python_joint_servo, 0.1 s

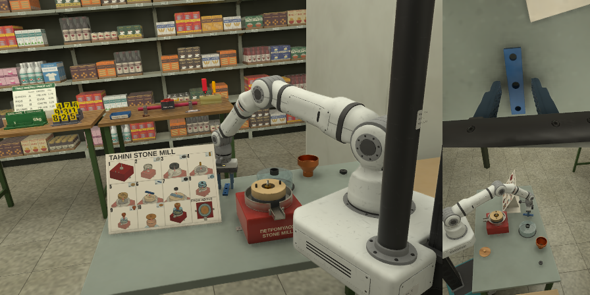R joints -4 73 59 0 49 -139, 754 47 21, 0 0 -100, 60 80 0, 43. Torso joints 589. Base. Camera -403 692 648, 83 -46 -32, -50 -86 -8
arm.servo_j([-0.068, 1.271, 1.024, 0.001, 0.848, -2.429])
arm.gripper.move(0.043)
torso.move(0.589)
base.move(0.000, 0.000, 0.000)

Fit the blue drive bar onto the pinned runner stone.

arm.servo_j([-0.068, 1.283, 1.016, 0.001, 0.842, -2.428])
